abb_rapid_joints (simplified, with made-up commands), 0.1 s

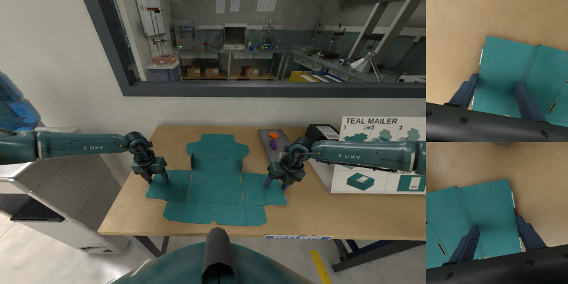R joints 91 51 -117 100 -89 59 -131, 447 -240 18, 0 12 -99, -3 -99 -12, 62. L joints 92 49 -118 97 -87 59 -135, 459 241 18, -1 -11 -99, -1 -99 11, 62. Torso joints 447. Base. Head 2 40. Camera 114 2 525, 77 2 -64, 3 -100 0
T_ROB_R: MoveAbsJ [91.3,50.7,-117.3,100.2,-89.2,58.9,-130.7], v10, fine, tool0;
T_ROB_R: g_MoveTo 61.5;
T_ROB_L: MoveAbsJ [92.0,48.6,-118.4,96.8,-86.8,59.0,-134.8], v10, fine, tool0;
T_ROB_L: g_MoveTo 61.7;
Set_torso [447.5];
Set_base [0.0,0.0,0.0];
Set_head [1.6,40.0];

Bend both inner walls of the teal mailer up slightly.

T_ROB_R: MoveAbsJ [91.9,52.8,-115.5,101.1,-85.8,58.9,-133.4], v100, fine, tool0;
T_ROB_R: g_MoveTo 59.9;
T_ROB_L: MoveAbsJ [92.6,50.7,-116.5,97.8,-83.8,58.9,-137.3], v100, fine, tool0;
T_ROB_L: g_MoveTo 60.0;
Set_head [1.6,39.9];
